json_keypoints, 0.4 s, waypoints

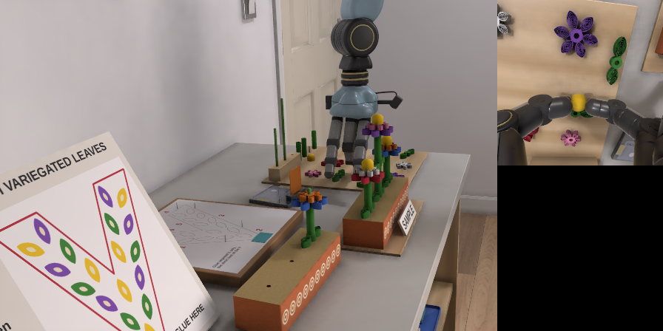R 557 147 47, -1 5 -100, -8 100 5, 14, tips 0 -22 158, 30 113 166, 0 16 160, -30 112 167. Camera 167 1375 442, 46 -84 -29, -89 -46 -7
{"arm": {"points": [557.6, 140.3, 167.2, 558.2, 129.4, 46.5, 555.4, 163.7, 48.3], "thumb": [0.0, -21.5, 157.7], "index": [30.3, 113.4, 166.3], "middle": [0.0, 16.2, 160.0], "ring": [-30.3, 111.9, 167.0]}}

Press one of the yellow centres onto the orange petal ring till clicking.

{"arm": {"points": [581.1, 217.5, 216.3, 581.1, 213.4, 95.9, 575.3, 233.1, 97.0], "thumb": [0.0, -18.4, 156.7], "index": [30.3, 104.2, 171.7], "middle": [0.0, 11.5, 158.1], "ring": [-30.3, 99.8, 173.4]}}
